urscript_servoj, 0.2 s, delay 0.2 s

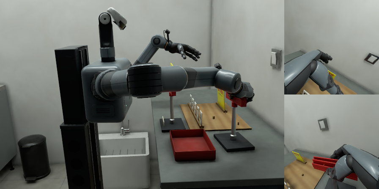R joints 86 78 -82 116 110 -21 48, 591 -48 1065, -15 73 -67, 96 26 8, 15, tips 19 33 123, 25 65 124, 6 63 124, -14 61 121. L joints -14 58 59 122 -100 77 -112, 440 392 1187, 59 -60 -55, -71 -71 0, 96, tips 17 13 122, 29 -106 124, 6 -107 125, -18 -107 121. Torso joints 604. Base. Camera 326 -1173 1384, -11 96 -26, 99 10 -5
servoj([1.5015, 1.3675, -1.4239, 2.0229, 1.9116, -0.3634, 0.8351]) # right
rq_move(216) # right
set_thumb([0.019, 0.033, 0.123]) # right
set_index([0.025, 0.065, 0.124]) # right
set_middle([0.006, 0.063, 0.124]) # right
set_ring([-0.014, 0.061, 0.121]) # right
servoj([-0.2505, 1.0144, 1.0355, 2.1320, -1.7367, 1.3358, -1.9501]) # left
rq_move(0) # left
set_thumb([0.017, 0.013, 0.122]) # left
set_index([0.029, -0.106, 0.124]) # left
set_middle([0.006, -0.107, 0.125]) # left
set_ring([-0.018, -0.107, 0.121]) # left
set_torso([0.604])
set_base([0.000, 0.000, 0.0000])

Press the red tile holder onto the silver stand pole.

servoj([1.4952, 1.3676, -1.4177, 2.0239, 1.9028, -0.3620, 0.8389]) # right
rq_move(254) # right
set_thumb([0.023, 0.072, 0.102]) # right
set_index([0.023, 0.040, 0.114]) # right
set_middle([0.006, 0.050, 0.119]) # right
set_ring([-0.014, 0.056, 0.119]) # right
servoj([-0.2491, 1.0170, 1.0368, 2.1300, -1.7352, 1.3375, -1.9494]) # left
set_torso([0.603])
